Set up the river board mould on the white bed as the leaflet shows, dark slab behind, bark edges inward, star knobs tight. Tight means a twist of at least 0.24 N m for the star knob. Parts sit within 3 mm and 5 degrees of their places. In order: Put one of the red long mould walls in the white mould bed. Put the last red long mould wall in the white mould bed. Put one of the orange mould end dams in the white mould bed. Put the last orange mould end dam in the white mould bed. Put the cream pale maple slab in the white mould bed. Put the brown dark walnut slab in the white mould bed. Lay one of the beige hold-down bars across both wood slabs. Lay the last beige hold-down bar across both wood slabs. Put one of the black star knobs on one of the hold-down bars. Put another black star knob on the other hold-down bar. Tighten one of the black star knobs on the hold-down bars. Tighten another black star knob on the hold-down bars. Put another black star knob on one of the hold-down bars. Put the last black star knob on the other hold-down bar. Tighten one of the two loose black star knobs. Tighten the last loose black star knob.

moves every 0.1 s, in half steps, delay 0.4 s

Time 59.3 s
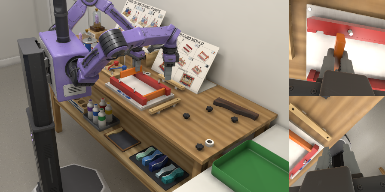C531 R535675591500600500507500400026e476610532 L496715689500600500564500423014e429610699

hold
hold
L503502501
hold
hold
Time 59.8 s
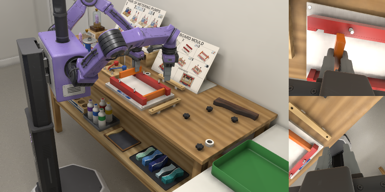C531 R534676590500600500506500400026e475610531 L495715688500600500564500423014e427611698

hold
L494498501
L488500514
L479504527
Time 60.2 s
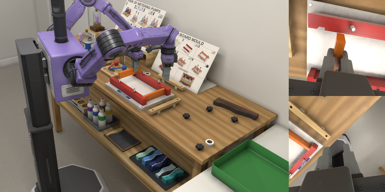C531 R533676590500600500506500400026e474610531 L494715688500600500564500423014e427611698

L472504536
L470504537
L472502532
L478504525
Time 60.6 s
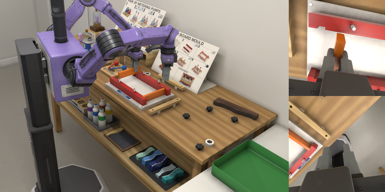C531 R533675590500600500506500400026e474610531 L494715688500600500564500423014e427610698

L484504518
L490504513
L494508507
L497514503
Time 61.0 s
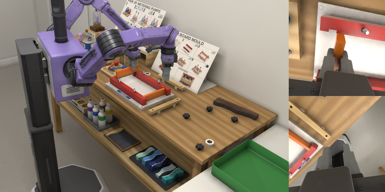C531 R533675590500600500507500400026e474610531 L490716694500600500564500423014e424609701

L498522501
L498524501
L500518500
hold
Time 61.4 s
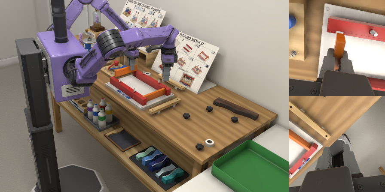C531 R533675590500600500506500400026e474610531 L488717696500600500564500423014e422609702

hold
hold
hold
L500514500
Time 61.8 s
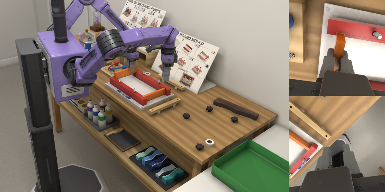C531 R533675590500600500506500400026e474610531 L488720696500600500564500423014e424610702

L500530500
L498542501
L498544501
L500536500
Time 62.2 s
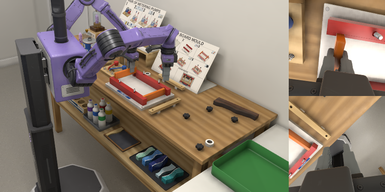C531 R533675590500600500506500400026e474610531 L488720696500600500564500423014e424610702

L500526500
hold
hold
hold
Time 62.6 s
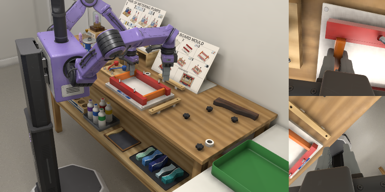C531 R533675590500600500506500400026e474610531 L488726696500600500564500423014e427613702

hold
L498502501500500500540
L500502500500500500540
L500502500500500500540
L500500500500500500518
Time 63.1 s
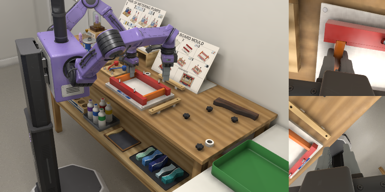C531 R533675590500600500506500400026e474610531 L488729696500600500564500423014e429614702

hold
hold
L498494501
L495472509e479488511
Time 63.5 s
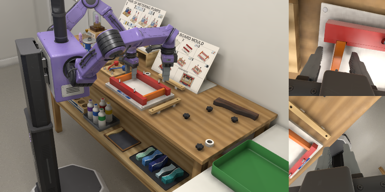C531 R533675590500600500506500400026e474610531 L488729696500600500564500423067e429614702

L487444521e460474517
L472418547e431460532
L454402574
L434404600
L422410617
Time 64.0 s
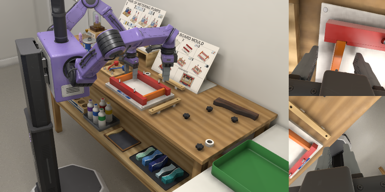C531 R533675590500600500506500400026e474610531 L487728696500600500564500423072e428614702

L413422627501498502500
L410432630501496502500e382486549
L408440635501486502500
L406446636499476503500
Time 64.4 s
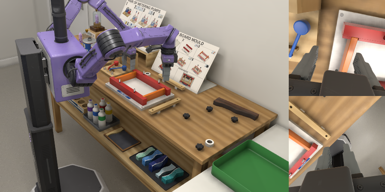C531 R533675590500600500506500400026e474610531 L482715706501600500564500423072e416607708

L405450639499464503500
L406454641501454502500e421502514
L407458643501444502500e435504511
L410460645501436502500e452506510
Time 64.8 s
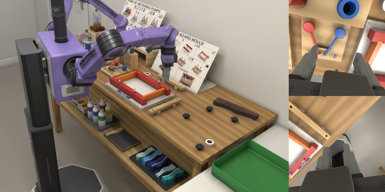C531 R533675590500600500506500400026e474610531 L469703725501600500566500425072e398604715

L412464649501428502500e469506509
L415468652501422502500e486508513
L417474656501418502500e501514517
L422478658501412502500e516520526
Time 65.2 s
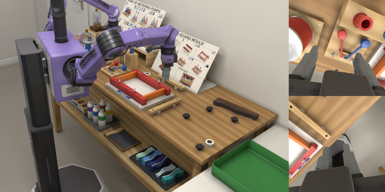C531 R533675590500600500506500400026e474610531 L455696746501600500580499440072e385604718

L426486661501408502500e528532536
L433494662503406501500e540546548
L440512663503404501500e550564559
L448528662503408501500
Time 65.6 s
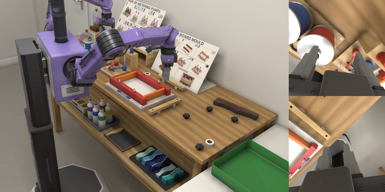C531 R533675590500600500506500400026e474610531 L443691768501600499597499475072e381606720

L459556648503416501500
L468578627503430501500
L481588591503450501500
L488584558503468501500
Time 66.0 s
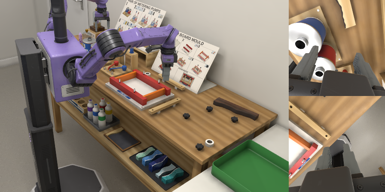C531 R533675590500600500507500400026e474610531 L432690792500600499597500522072e386612727

L494558531
L497534512
hold
L501504502
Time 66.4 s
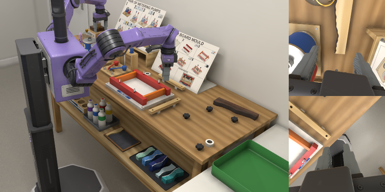C531 R533675590500600500506500400026e474610531 L427699813500600499581501558072e394628737

hold
hold
hold
L503530501502500499508
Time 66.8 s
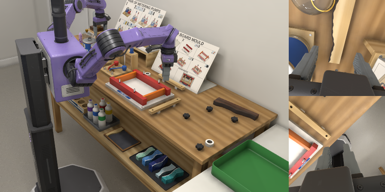C531 R533675590500600500507500400026e474610531 L426707816500600499577501564072e396634740

L504560500
L504586500
L503590501
L501584502
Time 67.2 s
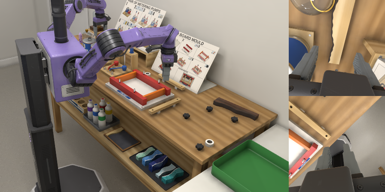C531 R533675590500600500506500400026e474610531 L426707816500600500577500564072e397634740

L498574501
L500572500
L499572498
L500568500
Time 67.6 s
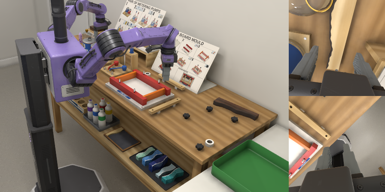C531 R533675590500600500506500400026e474610531 L427717816500600500577500564072e398638741

L500558500
L500538500
hold
L500506500
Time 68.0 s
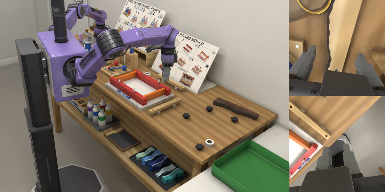C531 R533675590500600500506500400026e474610531 L427728817500600500577500564080e400644743

hold
hold
hold
L500500500500500500460
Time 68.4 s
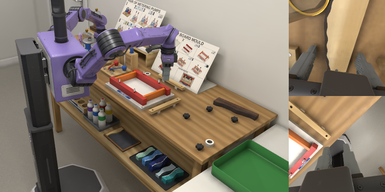C531 R533675590500600500506500400026e474610531 L427736817500600500577500564080e401648744

L500500500500500500460
L500500500500500500460
L499500498500500500460
L500500500500500500490
L500500500500500500490
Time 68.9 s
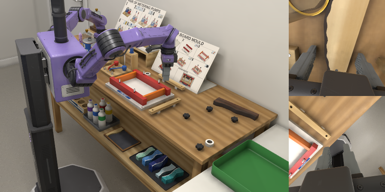C531 R533675590500600500506500400026e474610531 L427736817500600500577500564076e401648744

L503484503500500500490
L510458509
L514424512
L510396509
L506376504
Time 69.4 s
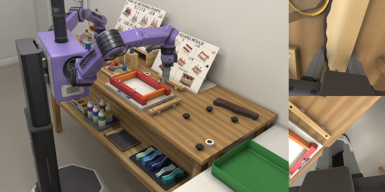C531 R533675590500600500506500400026e474610531 L427736817500600500577500564046e401648744

L502368499
L499366498
L498366496
L507372480498512501500
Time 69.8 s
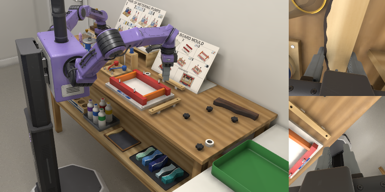C531 R533675590500600500506500400026e474610531 L429726818500600500577499564046e401645743

L521380447500528500500e474414465
L536396411501550502500e464392448
L548416375501568502500
L558436351501582502500
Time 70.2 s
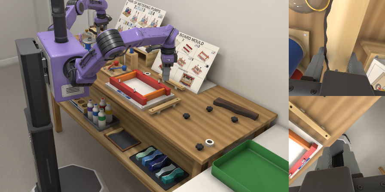C531 R533675590500600500506500400026e474610531 L429706818501600501577499564046e399637741

L564456335498592501500
L566470330498596501500e455424437
L568482329498598501500e457442447
L568488329498600501500e461456456
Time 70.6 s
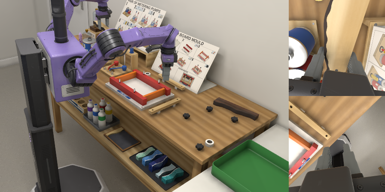C531 R533675590500600500506500400026e474610531 L434691805500600501590499543046e394622734

L568492329498600501500e471466463
L568496329498600501500e478474470
L568500329500600500500e488482477
L568502329500600500500e497488484
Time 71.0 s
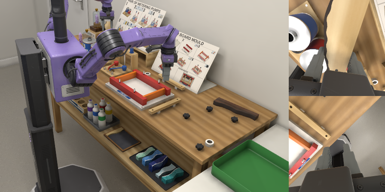C531 R533675590500600500506500400026e474610531 L444686781501600501600499495046e388609724

L568506329500602500500e508492488
L567506332498602501500e521496493
L567510332498600501500e533500497
L566514330497600499500
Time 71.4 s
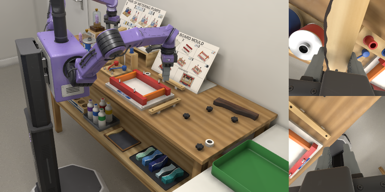C531 R533675590500600500506500400026e474610531 L455685755500600501584500446046e384604718

L568518329497600499500
L568522329497600499500
L568526329497600499500e584510488
L568532329497600499500e593516484
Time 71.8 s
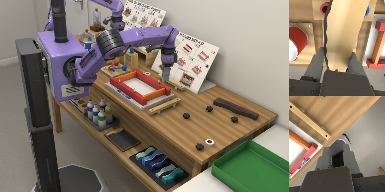C531 R533675590500600500506500400026e474610531 L465686730500600501546501411046e386603717

L568538329497598499500e604524479
L567550332497596499500e611530470
L564562335497592499500e617538463
L558580346497584499500e617548458
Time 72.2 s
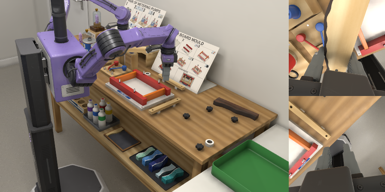C531 R533675590500600500506500400026e474610531 L475690705500600500495500400046e396604715

L552598362497574499500e614556457
L540606391497558497500e600560464
L527604425497540497500
L514582457
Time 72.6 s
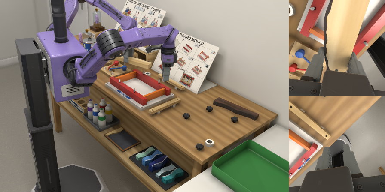C531 R533675590500600500506500400026e474610531 L485697681499600501448500414046e413607711

L506552478
hold
hold
L499502498500502500500
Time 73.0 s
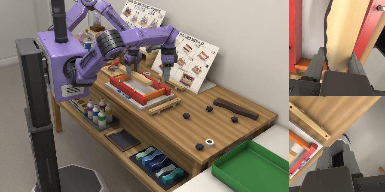C531 R533675590500600500506500400026e474610531 L492713665499600500425500433046e429616704

hold
hold
hold
L497504499
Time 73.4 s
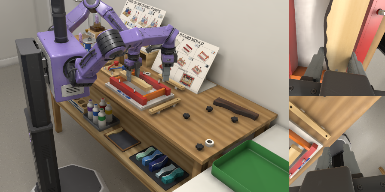C531 R533675590500600500507500400026e474610531 L492717663500600500424500435046e432619703

L497510497499498498500
L497518497
L497520499
L497524499
L500524500
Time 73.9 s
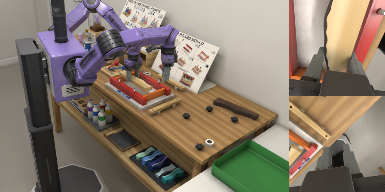C531 R533675590500600500506500400026e474610531 L492718663500600500423500436046e432619703

hold
L500510500
hold
hold
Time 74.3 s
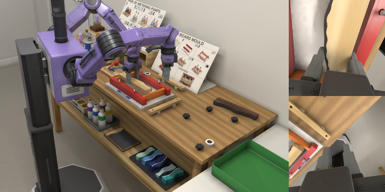C531 R533675590500600500506500400026e474610531 L492721663500600500424500435046e433620703

hold
L500512500
L500528500
L500540500
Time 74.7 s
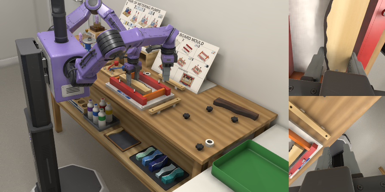C531 R533675590500600500506500400026e474610531 L492723663500600500424500435046e434620702

L500542500
L500536500
L498526501
hold
hold
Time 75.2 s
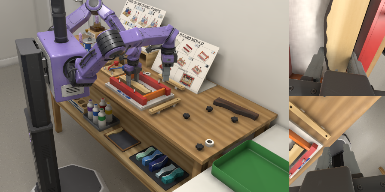C531 R533675590500600500506500400026e474610531 L492726663500600500424500435046e436622702

hold
hold
L500502500500500500510
L500502500500500500504
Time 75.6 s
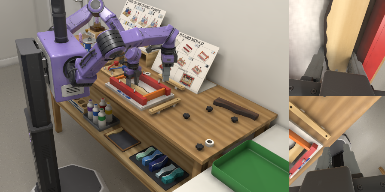C531 R533675590500600500506500400026e474610531 L492731663500600500424500435046e438624701

hold
hold
L499488498
L500468500e489490509
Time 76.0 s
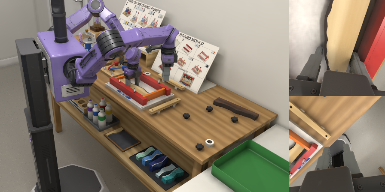C531 R533675590500600500506500400026e474610531 L492731663501600500424500435055e438624701

L507458506
L521462517
L534474529
L544486537501502502500
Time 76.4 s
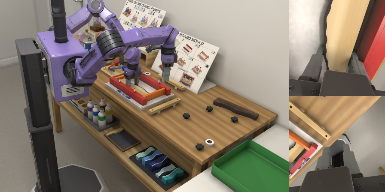C531 R533675590500600500506500400026e474610531 L492731663501600500424500435050e438624701

L541494535
hold
hold
L504500505
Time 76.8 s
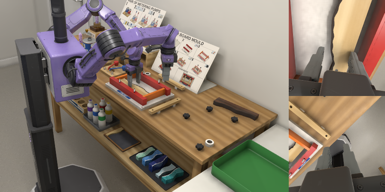C531 R533675590500600500506500400026e474610531 L495725665501600500424500435050e436623703

hold
hold
hold
L500500500500500500460
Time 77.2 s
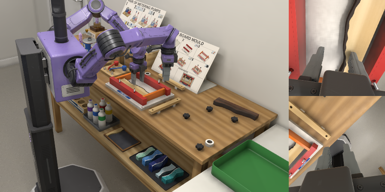C531 R533675590500600500506500400026e474610531 L499725669500600500423500436050e437625704

L498500501500500500460
L498500501500500500460
L498500501500500500482
L500500500
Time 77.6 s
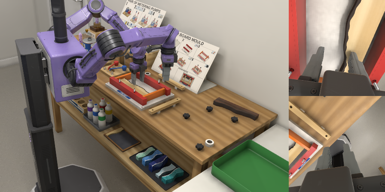C531 R533675590500600500506500400026e474610531 L499725669500600500423500436050e437626704

hold
L500506500
L500518500
L500528500
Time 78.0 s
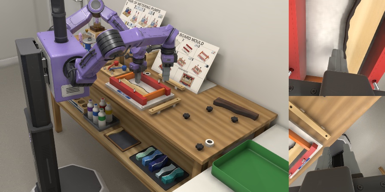C531 R533675590500600500506500400026e474610531 L499725669500600500423500436000e437626704

L499534498
L493528494
L484518487
L477508482
L473504479
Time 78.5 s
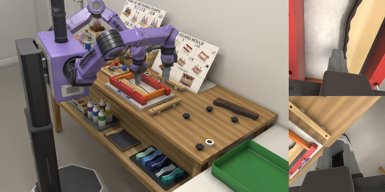C531 R533675590500600500506500400026e474610531 L499728669500600500423500436000e438627704

L477500482
hold
L494494496
L500486500e493498509
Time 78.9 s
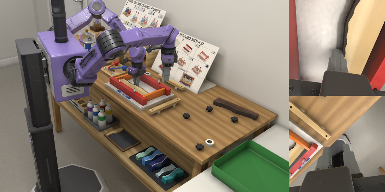C531 R533675590500600500506500400026e474610531 L497731667500600500423500436000e439627703

L503466503
L503438503
L503420501
L500412500
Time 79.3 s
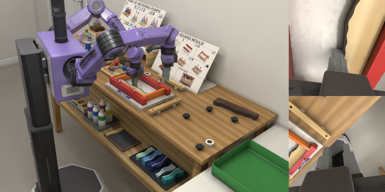C531 R533675590500600500506500400026e474610531 L495731666500600500423500436000e438626702

L500426500
L500452500
hold
hold
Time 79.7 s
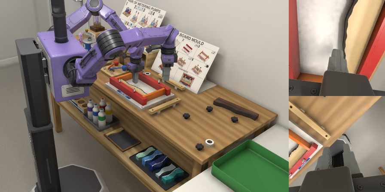C531 R533675590500600500506500400026e474610531 L495722666500600500423500436000e435623703

hold
hold
hold
L485492526500494500540
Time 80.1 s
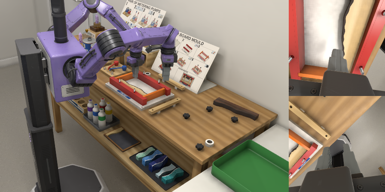C531 R533675590500600500506500400026e474610531 L495714666500600500423500436000e432619704

L470484557500486500540e459484542
L450474596499476498540
L435466626500470500530
L423460644500464500500
L418456653500462500500e378476575
